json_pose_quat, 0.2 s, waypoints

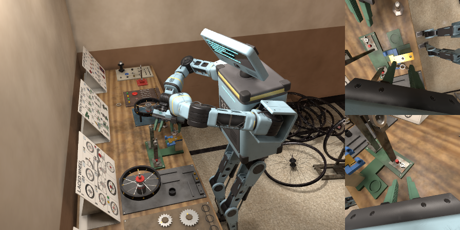R 443 -258 63, 43 52 -74, 77 -64 0, 24. L 361 -102 161, 0 0 -100, -86 51 0, 33. Base. Camera 679 1129 1166, -19 -79 -58, -97 25 -1
{"right": {"position": [0.443, -0.258, 0.063], "rotation": [0.152, -0.844, -0.398, -0.327], "gripper": 0.024}, "left": {"position": [0.361, -0.102, 0.161], "rotation": [0.001, -0.495, 0.869, -0.002], "gripper": 0.033}, "base": [0.000, 0.000, 0.000]}

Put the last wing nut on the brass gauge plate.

{"right": {"rotation": [0.152, -0.843, -0.399, -0.327]}, "left": {"position": [0.361, -0.101, 0.152], "rotation": [0.001, -0.496, 0.868, -0.002], "gripper": 0.001}}
